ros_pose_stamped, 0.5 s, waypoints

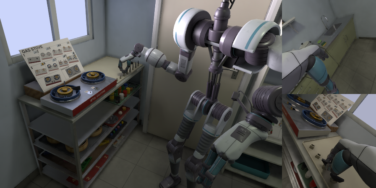R 111 -799 57, 6 -4 -100, 86 -51 7, 1, tips 21 46 152, 30 67 154, 6 68 154. L 520 422 292, 0 0 -100, -100 0 0, 119, tips 22 14 152, 30 -130 154, 6 -130 154. Base. Camera 956 575 755, -53 -68 -50, -81 58 7
right_pose: {position: {x: 0.1110, y: -0.7986, z: 0.0570}, orientation: {x: 0.868, y: 0.495, z: 0.017, w: 0.031}}
right_gripper: {position: 0.0012}
right_thumb: {thumb_x: 0.0213, thumb_y: 0.0458, thumb_z: 0.1523}
right_index: {index_x: 0.0296, index_y: 0.0667, index_z: 0.1543}
right_middle: {middle_x: 0.0060, middle_y: 0.0682, middle_z: 0.1539}
left_pose: {position: {x: 0.5198, y: 0.4220, z: 0.2922}, orientation: {x: 0.707, y: -0.707, z: 0.000, w: 0.000}}
left_gripper: {position: 0.1190}
left_thumb: {thumb_x: 0.0216, thumb_y: 0.0136, thumb_z: 0.1519}
left_index: {index_x: 0.0299, index_y: -0.1296, index_z: 0.1536}
left_middle: {middle_x: 0.0058, middle_y: -0.1301, middle_z: 0.1545}
base: {forward: 0.0000, left: 0.0000, turn_left: 0.000}

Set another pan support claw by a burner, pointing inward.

right_pose: {position: {x: 0.1315, y: -0.7921, z: 0.1061}, orientation: {x: 0.891, y: 0.453, z: 0.015, w: 0.033}}
right_gripper: {position: 0.0004}
right_thumb: {thumb_x: 0.0234, thumb_y: 0.0647, thumb_z: 0.1453}
right_index: {index_x: 0.0291, index_y: 0.0531, index_z: 0.1488}
right_middle: {middle_x: 0.0057, middle_y: 0.0623, middle_z: 0.1515}
left_pose: {position: {x: 0.5197, y: 0.4221, z: 0.2922}, orientation: {x: 0.707, y: -0.707, z: 0.000, w: 0.000}}
